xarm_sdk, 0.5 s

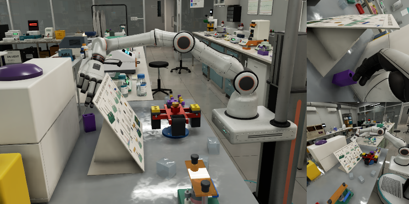R 819 -5 972, 36 8 -93, -7 100 6, 56, tips 21 27 177, 34 105 178, 9 105 178, -14 57 94, -31 56 85. Base. Camera 652 1279 1374, -10 -94 -31, -99 11 -2
arm.set_servo_cartesian([819.0, -5.2, 972.2, 176.2, 21.7, -177.3])
arm.set_gripper_position(352)
arm.move_thumb(21.4, 27.4, 176.6)
arm.move_index(33.6, 104.8, 177.7)
arm.move_middle(9.0, 105.4, 178.1)
arm.move_ring(-13.7, 56.6, 93.9)
arm.move_little(-30.5, 55.6, 84.8)
base.move(0.0, 0.0, 0.0)

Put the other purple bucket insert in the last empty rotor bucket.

arm.set_servo_cartesian([810.8, 55.6, 958.0, 179.4, 23.8, -168.0])
arm.set_gripper_position(355)
arm.move_thumb(21.5, 27.5, 176.6)
arm.move_ring(-13.8, 56.7, 94.1)
arm.move_little(-29.9, 55.7, 84.0)
base.move(-0.1, 0.0, 0.0)
